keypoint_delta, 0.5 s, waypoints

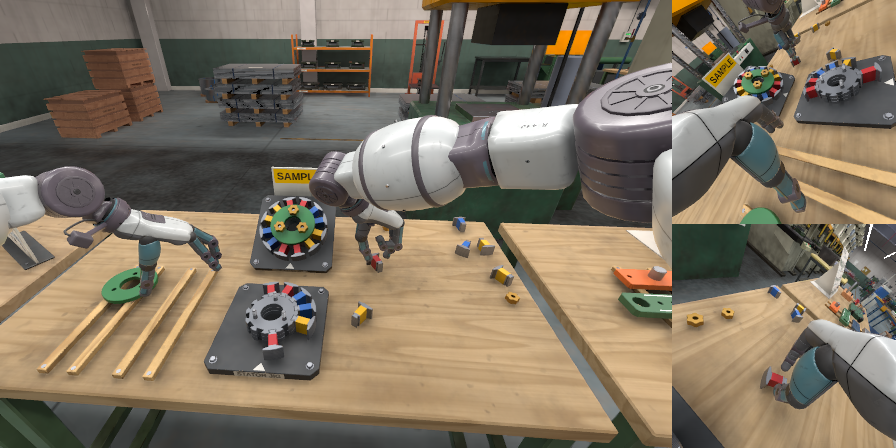R 105 472 618, 0 100 0, 97 0 23, 14, tips 21 34 153, 23 82 155, 9 54 92. L -330 445 507, 1 100 1, -81 1 -59, 119, tips 21 14 152, 30 -128 154, 5 -130 154. Base. Head 4 32. Camera 522, 0 53 85, 100 0 0

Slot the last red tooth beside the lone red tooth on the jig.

R501519500496499499504499502t500500500i500501500m500500500 L500500500t500500500i500498499m500500500 B500500500
